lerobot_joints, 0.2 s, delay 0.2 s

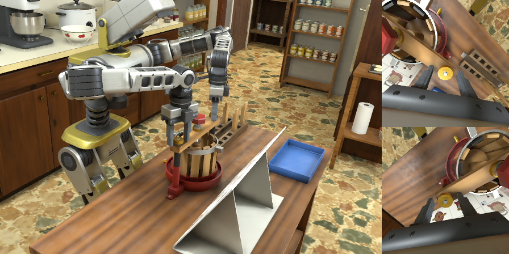R joints 116 40 -106 112 -72 84 89, 395 -143 210, 1 0 -100, 36 93 0, 56. L joints 110 34 -100 107 -74 87 -86, 404 107 211, 0 0 -100, -39 92 0, 56. Torso joints 389. Base. Camera 891 -1066 764, -40 81 -44, 88 47 7
{"right_j1.pos": 116.0, "right_j2.pos": 40.5, "right_j3.pos": -106.4, "right_j4.pos": 111.9, "right_j5.pos": -71.8, "right_j6.pos": 83.9, "right_j7.pos": 88.7, "right_grip.pos": 51, "left_j1.pos": 110.3, "left_j2.pos": 34.4, "left_j3.pos": -99.6, "left_j4.pos": 107.3, "left_j5.pos": -73.6, "left_j6.pos": 87.0, "left_j7.pos": -85.9, "left_grip.pos": 51, "t1.pos": 389.4, "forward.pos": 0.0, "left.pos": 0.0, "turn_left.pos": 0.0}

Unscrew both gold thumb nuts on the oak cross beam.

{"right_j1.pos": 120.5, "right_j2.pos": 39.1, "right_j3.pos": -112.0, "right_j4.pos": 111.7, "right_j5.pos": -69.0, "right_j6.pos": 80.4, "right_j7.pos": 139.3, "right_grip.pos": 15, "left_j1.pos": 106.9, "left_j2.pos": 34.6, "left_j3.pos": -95.7, "left_j4.pos": 107.2, "left_j5.pos": -75.6, "left_j6.pos": 89.7, "left_j7.pos": -136.9, "left_grip.pos": 14, "t1.pos": 389.6, "forward.pos": 0.0, "left.pos": 0.0, "turn_left.pos": 0.0}
